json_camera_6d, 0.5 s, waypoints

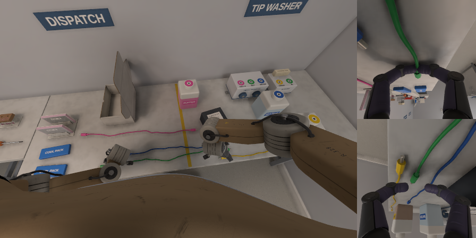R 240 154 708, 47 23 85, -43 -79 44, 29, tips 0 -23 130, 0 22 131. L -357 241 698, -54 44 72, 4 87 -50, 0, tips 0 9 129, 0 -7 130. Base. Head 6 60. Camera 1526, 0 -50 -87
{"right": {"position": [0.240, 0.154, 0.708], "rotation": [-0.772, 0.575, 0.270, -0.430, -0.786, 0.444], "gripper": 0.029, "thumb": [0.000, -0.023, 0.130], "index": [0.000, 0.022, 0.131]}, "left": {"position": [-0.357, 0.241, 0.698], "rotation": [0.839, 0.241, 0.489, 0.040, 0.867, -0.496], "gripper": 0.000, "thumb": [0.000, 0.009, 0.129], "index": [0.000, -0.007, 0.130]}, "base": [0.000, 0.000, 0.000], "head": [0.099, 1.049]}

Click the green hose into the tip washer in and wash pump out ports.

{"right": {"position": [0.240, 0.154, 0.708], "rotation": [-0.772, 0.575, 0.271, -0.430, -0.786, 0.444], "gripper": 0.028, "thumb": [0.000, -0.023, 0.130], "index": [0.000, 0.022, 0.130]}, "left": {"position": [-0.358, 0.234, 0.686], "rotation": [0.839, 0.242, 0.488, 0.039, 0.867, -0.497], "gripper": 0.000, "thumb": [0.000, 0.005, 0.127], "index": [0.000, 0.002, 0.126]}, "base": [0.000, 0.000, 0.000], "head": [0.099, 1.047]}
